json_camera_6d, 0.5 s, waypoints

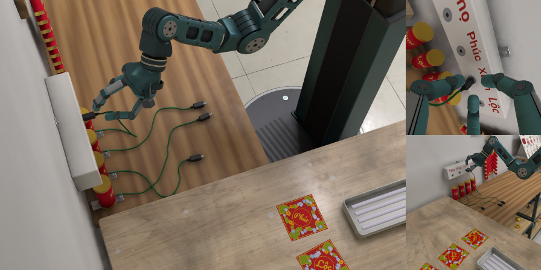R -233 -65 1417, -79 55 28, -61 -77 -21, 29, tips 0 -23 152, 19 11 152, -20 12 152. Base. Camera 1479, 0 -47 -88
{"arm": {"position": [-0.233, -0.065, 1.417], "rotation": [-0.101, 0.336, -0.936, -0.607, -0.766, -0.210], "gripper": 0.029, "thumb": [0.000, -0.023, 0.152], "index": [0.019, 0.011, 0.152], "middle": [-0.020, 0.012, 0.152]}, "base": [0.000, 0.000, 0.000]}

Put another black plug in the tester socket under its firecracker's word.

{"arm": {"position": [-0.191, -0.030, 1.398], "rotation": [0.434, 0.464, -0.772, -0.650, -0.432, -0.625], "gripper": 0.029, "thumb": [0.000, -0.023, 0.152], "index": [0.019, 0.011, 0.152], "middle": [-0.020, 0.011, 0.153]}, "base": [0.000, 0.000, 0.000]}
